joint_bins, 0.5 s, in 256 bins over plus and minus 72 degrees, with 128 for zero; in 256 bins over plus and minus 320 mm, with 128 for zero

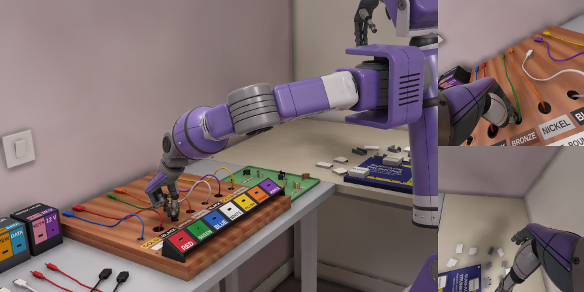R joints 134 27 -86 16 -99 107 -172, 562 -368 437, -44 18 -88, 83 -29 -47, 96, tips 15 -12 123, 21 106 124, 4 106 125, -13 107 122. L joints 107 87 -115 86 80 -39 34, 421 540 62, -12 -16 -98, -88 -43 18, 0, tips 15 -39 124, 16 -53 125, 7 -44 66, -10 -41 59. Torso joints 487. Base. Camera -763 1141 645, 80 -52 -29, -55 -83 -5

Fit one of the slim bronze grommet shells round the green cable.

128 128 128 128 128 128 128 255 128 128 128 128 128 128 128 128 128 128 128 128 128 128 128 128 125 129 130 0 128 128 128 128 128 128 128 128 128 128 128 128 128 128 128 128
